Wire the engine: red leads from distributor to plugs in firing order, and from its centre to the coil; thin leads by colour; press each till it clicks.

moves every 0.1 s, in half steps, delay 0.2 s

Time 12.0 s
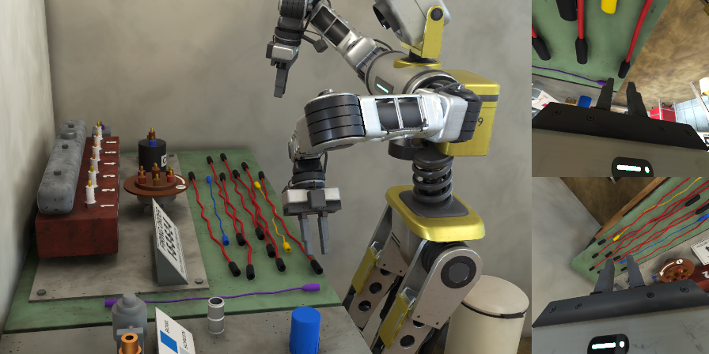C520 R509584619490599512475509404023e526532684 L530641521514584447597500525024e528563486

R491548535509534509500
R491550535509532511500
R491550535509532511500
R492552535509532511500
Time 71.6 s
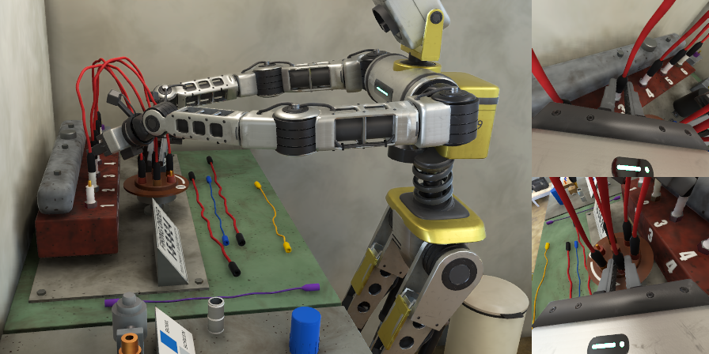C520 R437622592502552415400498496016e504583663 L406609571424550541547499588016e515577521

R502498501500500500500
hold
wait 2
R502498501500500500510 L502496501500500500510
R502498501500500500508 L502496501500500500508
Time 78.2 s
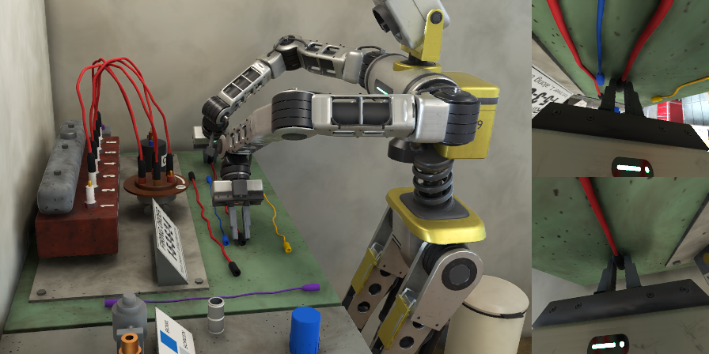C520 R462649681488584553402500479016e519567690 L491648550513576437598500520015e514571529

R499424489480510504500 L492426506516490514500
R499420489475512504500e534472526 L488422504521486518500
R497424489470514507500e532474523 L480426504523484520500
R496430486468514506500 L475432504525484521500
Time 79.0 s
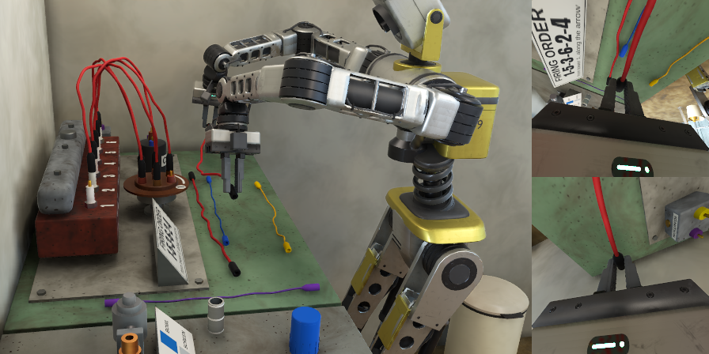C520 R462620676487596525401488495016e530559699 L485621552503592460591514538015e518553513

R491466478468512506500 L457468503525484521500
R491470478468512506500 L455474502524484523500
R489472477468514506500 L454478504524484523500
R488476479468514508500 L454482504524484523500
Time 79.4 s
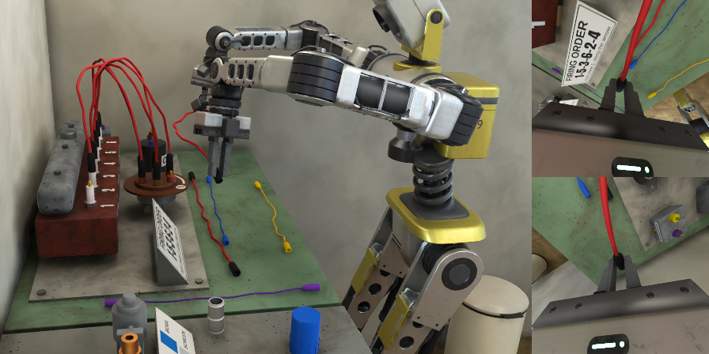C520 R460611671483599503402483509016e534559701 L476612552491597477582520553015e521549506

R488480479468514508500 L454486504524484523500
R489482477468514506500 L458488505524484523500
R489480477468514506500 L460486508526484523500
R488480479468514508500 L461486508526484523500
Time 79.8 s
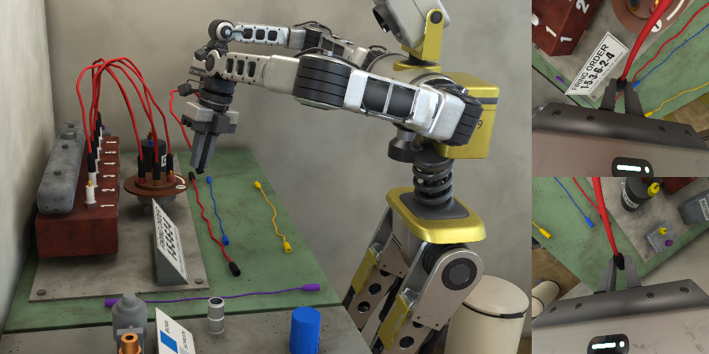C520 R457605667477595481405482524016e537560703 L466608553476597493571522567015e523550500

R487482481468514508500 L465486509525484521500
R485482480468512506500 L468484513525484521500
R477482475470512507500 L475478523524482523500
R468484468470512507500 L484474537522484522500
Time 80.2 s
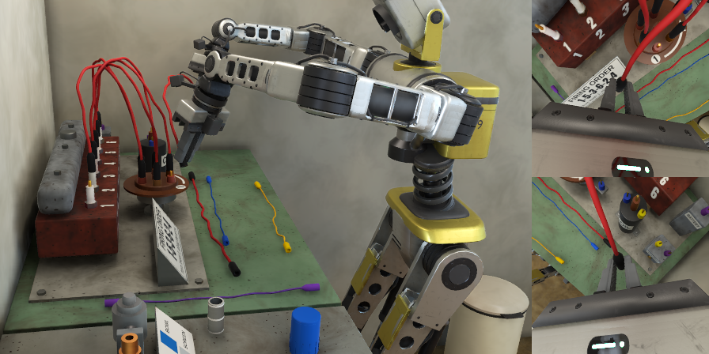C520 R455601662469587462409484538016e540562705 L457605555460591507559519579015e525552495

R454492460470512507500 L489480559522484522500e495490515
R441500455472512508500 L489492577523484520500e485496533
R434512451472512508500e459504478 L481512582521486520500
R432520450472512508500e458504473 L470530577521486518500
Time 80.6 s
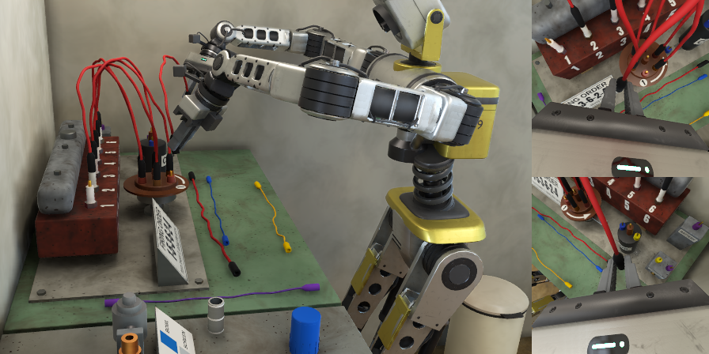C520 R448598655461575446413490549016e538564704 L453600563444581516545513588015e525552495

R437524449475512506500e455510470 L456540563520488517500
R444522454479510506500e459518472 L448542548516490514500
R460516463486506504500e468516477 L454530531511494510500
R475512475491504503500e480514485 L467520516508496507500
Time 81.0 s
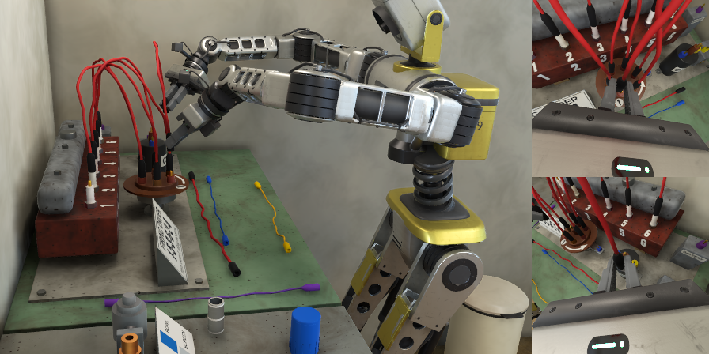C520 R433602644452560436419497558016e529565699 L447606580432570522534505594015e519558505

R487504487 L484510505
R497500497 L496502501
hold
hold
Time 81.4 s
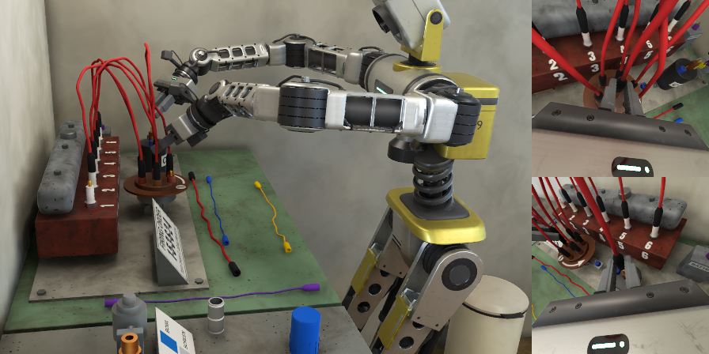C520 R427604638449554433421500561016e524568695 L439611584427564524531500595015e517563511

hold
R500510500497500501500 L500508500499500502500
R500520500 L500518500499500504500
R499528502497502501500 L500530500
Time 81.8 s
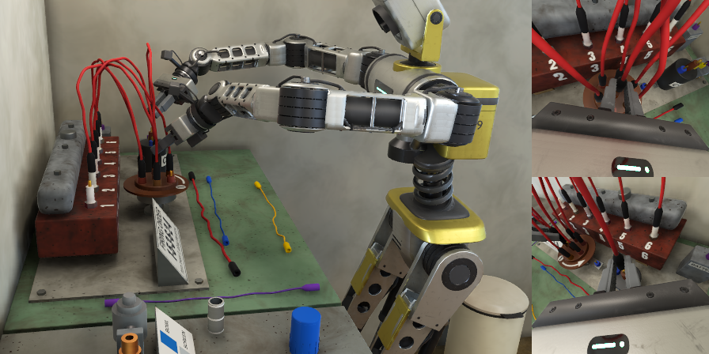C520 R427604638449554433421500561016e524568695 L439611584427564524531500595015e517563511

R500532500 L500534500499500502500
R500534500499500502500 L501536498
R500536500 L502536501
R500544500 L501546503
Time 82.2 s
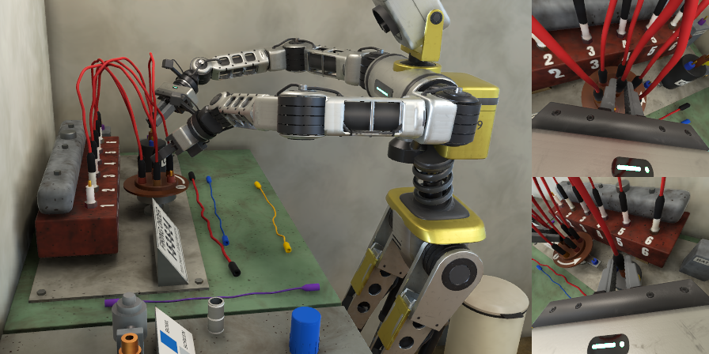C520 R427611638448552433421500561016e524571695 L439616584425563523531502595015e517567511

R500556500 L501556503
R500564500 L501562503
R500570500 L501560503
R500570500
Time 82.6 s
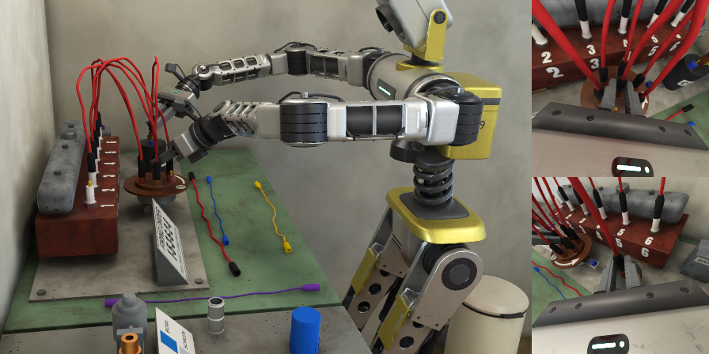C520 R427612638445548432422498562016e524574695 L439619584423559524531502595016e517570511

L501560503496500486500
hold
hold
R500546500 L503542503
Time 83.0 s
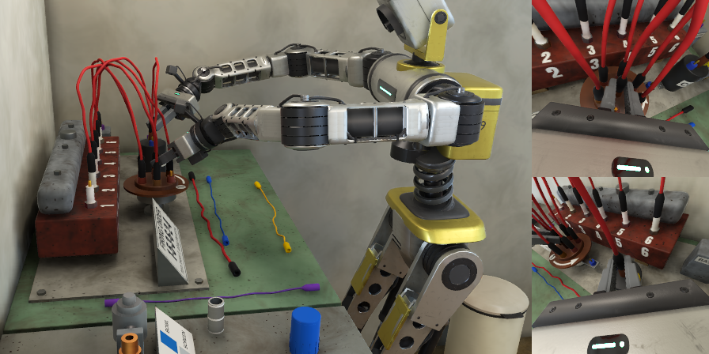C520 R427613638444547431422498562016e524575695 L439619584422557524530502595016e517572511

R500530500 L503526503
R500512500 L503510503e498480506
R500498500 L503498503
R500494500 L501496503
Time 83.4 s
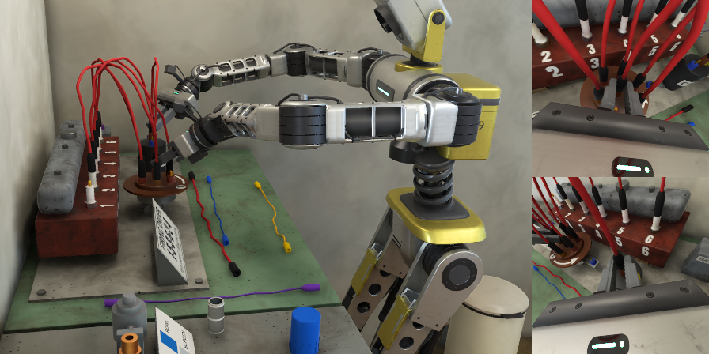C520 R427613638446549432421499562016e525574695 L439619584423560523530501595016e517571511

hold
hold
R502498501
hold
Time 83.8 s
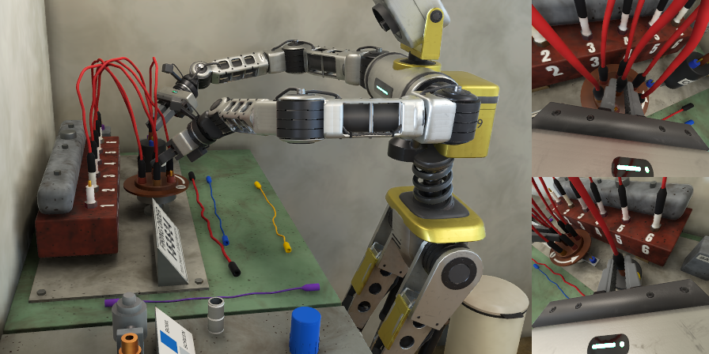C520 R427613638448553433421500561016e524572695 L439619584426563523530502595015e517568511

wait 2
R502500501500500500510 L503496503500500500510
R502500501500500500508 L503496503500500500504
R502500501
hold
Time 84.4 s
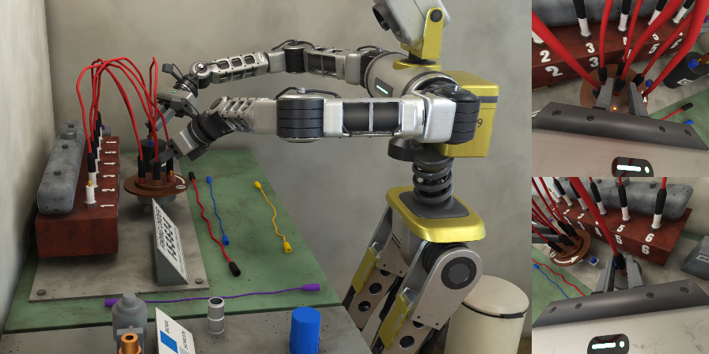C520 R427613638448553433421500561024e524572695 L439618584426563523530502595024e516568512

R501500503 L503500499
R506494508 L509494497
R512488515502498501500 L518488491498502499500
R518486521506496500500 L530482485495504496500
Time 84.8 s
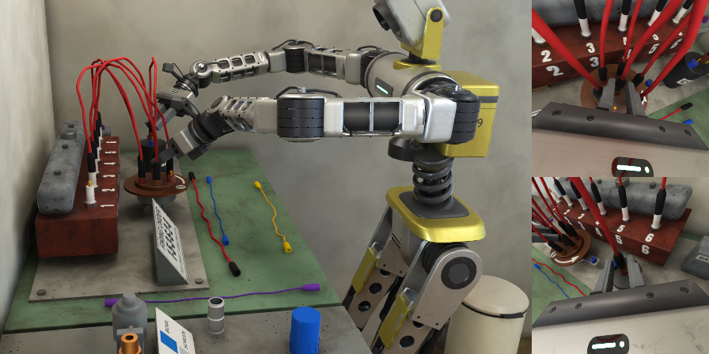C520 R427612639448553433421500561024e524572695 L440618584426563522530502595020e517568511

R522490522514494496500 L537482477491506491500
R522496516523492495500 L540486469486510485500
R521504513530490493500 L540492463483512482500
R518508510532488492500 L541498459482512479500
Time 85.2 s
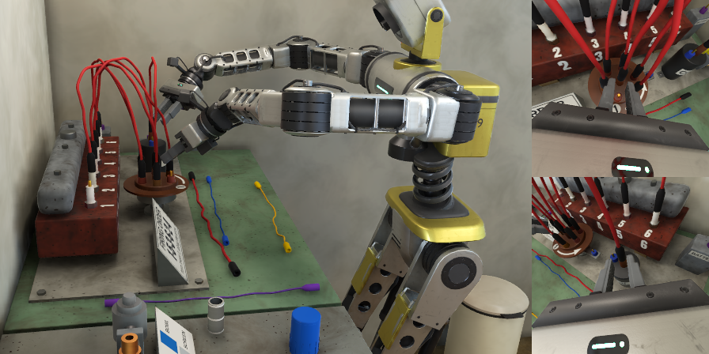C520 R431610643451558435419496558024e527569697 L446614580430568522534505594019e518564506

R516512508532488492500 L540500456480514478500
R517514506534488492500 L538502456480514478500
R518516504534488492500 L539504454480514478500
R518516504534488492500 L537506453480514478500e511480485
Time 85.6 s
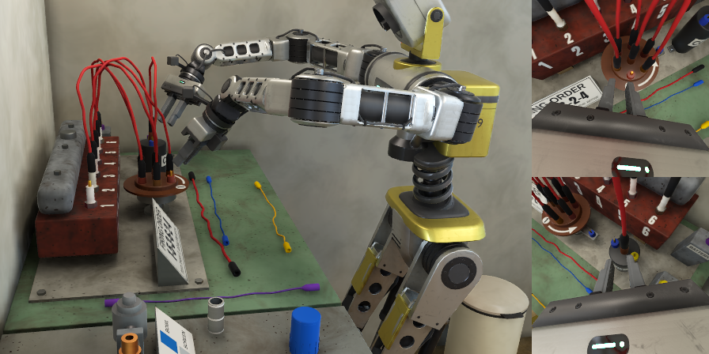C520 R435612645460575448414488549024e526565696 L455613571443580518545512589019e521557500

R518518502532486492500 L535510453479514476500e511484487
R518518502532486492500 L534510450480514478500e511486485
R516520501534488492500 L534514450480514478500
R516520501534488492500 L534514450480514478500
